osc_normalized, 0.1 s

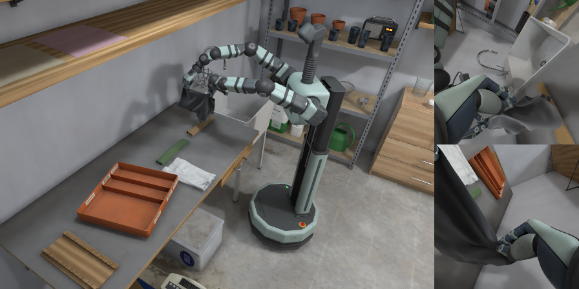R 707 -245 1142, 27 -18 -95, 74 67 8, 0, tips 14 32 104, 18 43 106, 4 41 105, -11 38 103. L 565 -146 1136, 25 -19 -95, 30 95 -12, 0, tips 8 -36 104, 18 -38 104, 1 -44 106, -10 -38 101. Base. Camera 740 1450 2039, -11 -78 -62, -99 11 3

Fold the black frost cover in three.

[-0.003, 0.004, 0.074, 0.000, 0.000, 0.000, 0.99, 0.000, 0.000, 0.000, 0.000, 0.000, 0.000, 0.000, 0.000, 0.000, 0.000, 0.000, 0.000, 0.001, -0.001, 0.074, 0.000, 0.000, 0.000, 1.00, 0.000, 0.000, 0.000, 0.000, 0.000, 0.000, 0.000, 0.000, 0.000, 0.000, 0.000, 0.000, 0.000, 0.000, 0.000]
